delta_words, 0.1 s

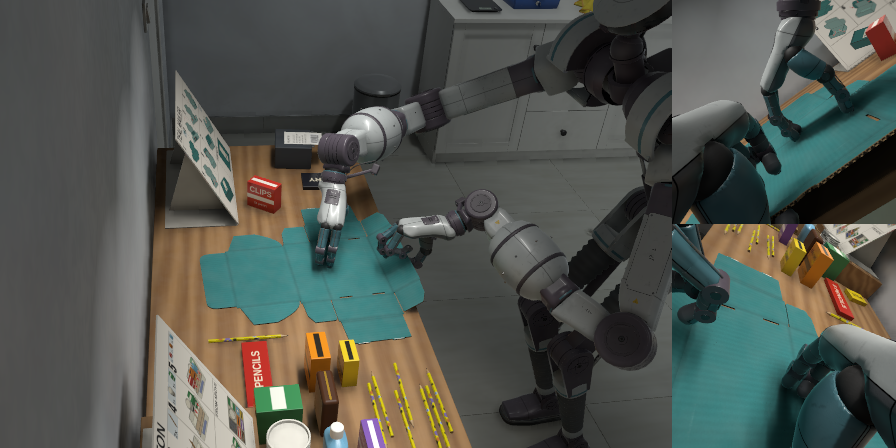R 62 1125 1546, -2 100 0, -19 -1 -98, 87, tips 20 4 152, 29 111 154, 5 111 154. L 220 1119 1496, -41 91 -11, 90 42 14, 25, tips 24 -26 134, 25 -88 135, 8 -55 92. Base. Camera 1147, 4 56 83, 100 -7 0

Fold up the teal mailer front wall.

R right 4 down 25 away 3 ccw 1 tipright 1 close 4t501502501i501498500m501498501 L left 16 up 21 near 4 tipright 1 close 3t500497498i500499499m500500501 B500500500
